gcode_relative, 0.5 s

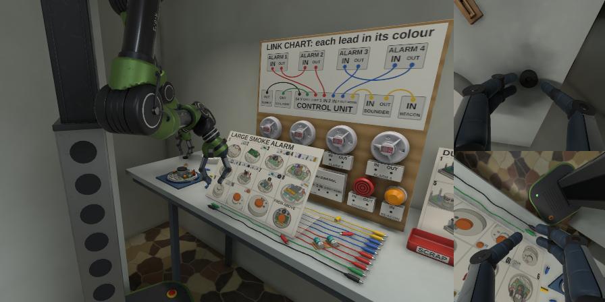R 268 -114 136, -4 -3 -100, -87 50 2, 21, tips 0 -20 145, 12 18 147, -12 18 146. L 384 585 36, -1 1 -100, -50 87 1, 38, tips 0 27 145, 12 -28 146, -12 -28 146. Base. Camera -72 -860 474, 44 85 -27, 89 -46 1

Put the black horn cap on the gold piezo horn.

T1 G91 G1 X0.0 Y0.0 Z0.0 A0.0 B0.0 C0.0 S20.7
T2 G91 G1 X-0.4 Y-0.6 Z-16.1 A-0.1 B-0.4 C0.0 S40.7
T2 M100 (thumb) 0.0 -0.1 0.1
T2 M100 (index) 0.0 0.6 0.6
T2 M100 (middle) 0.0 0.8 0.6
